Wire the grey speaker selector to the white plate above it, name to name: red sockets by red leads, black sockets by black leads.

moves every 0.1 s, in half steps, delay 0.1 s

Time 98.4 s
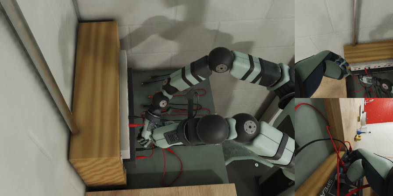C560 R491806377444583498504500400011t514523591i514556591m505536562r492533556e564719415 L508695339492580560590479539008t513471605i518450605m503450605r490449602e601682303

R528496503t501506498i501494498m500500498r500501498
R519496501t500501500i500499500m500501500r500501500
R508498498t501504499i501496499m500500499r500500499
Rt500498501i500502501m500500501r500500501
hold
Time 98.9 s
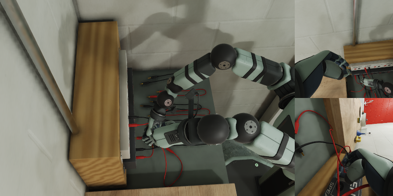C560 R495805378444583498504500400005t515527590i515552591m505537562r492534555e566716416 L508695339492580560590479539008t513471605i518450605m503450605r490449602e601682303

Rr500500501
Rt500500501i500499501
R504500499t500504500i500496500
R504502499t500505500i500495500
Ri500495500
